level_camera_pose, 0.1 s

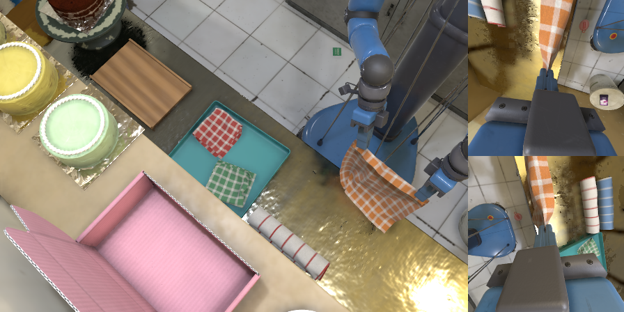R 300 1041 391, 1 86 -52, -66 -38 -64, 2. L 440 1045 246, -25 94 -25, 67 35 66, 2. Base. Camera 2078, -5 94 33, 100 5 0
R575760348501586448434462436002 L610761311475594475567535566002 B500500500

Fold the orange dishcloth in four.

R579763354501586449433463436003 L613764318476594476567534566002
